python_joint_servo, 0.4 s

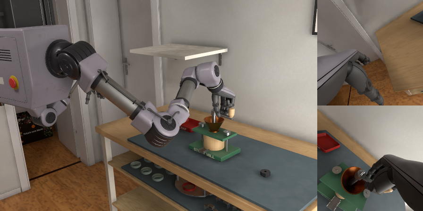R joints 15 46 106 36 -82 21, 528 -493 196, -1 0 -100, 98 -18 -1, 11, tips 15 35 124, 22 60 125, 5 61 125, -11 40 61, -27 37 55. L joints 21 2 108 2 -92 1, 555 282 150, 0 0 -100, -100 0 0, 96, tips 15 12 123, 26 -105 124, 5 -106 125, -16 -106 122, -40 -102 103. Torso joints 524. Base. Camera -636 -1012 641, 77 55 -30, 57 -82 -5
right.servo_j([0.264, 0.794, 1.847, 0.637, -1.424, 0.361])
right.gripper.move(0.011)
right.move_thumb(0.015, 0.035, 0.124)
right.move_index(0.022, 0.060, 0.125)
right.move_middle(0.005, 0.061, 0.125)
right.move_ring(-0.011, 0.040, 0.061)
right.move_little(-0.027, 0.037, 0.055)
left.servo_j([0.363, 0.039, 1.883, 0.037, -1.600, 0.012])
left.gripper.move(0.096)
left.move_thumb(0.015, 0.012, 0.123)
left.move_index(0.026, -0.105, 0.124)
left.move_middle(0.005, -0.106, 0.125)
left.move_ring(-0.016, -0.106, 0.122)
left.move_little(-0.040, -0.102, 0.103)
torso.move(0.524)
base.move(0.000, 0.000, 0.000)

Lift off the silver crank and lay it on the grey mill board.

right.servo_j([0.352, 0.849, 1.879, 0.705, -1.523, 0.382])
right.gripper.move(0.000)
right.move_thumb(0.017, 0.055, 0.117)
right.move_index(0.021, 0.050, 0.122)
right.move_middle(0.005, 0.051, 0.121)
right.move_ring(-0.011, 0.041, 0.057)
right.move_little(-0.027, 0.038, 0.053)
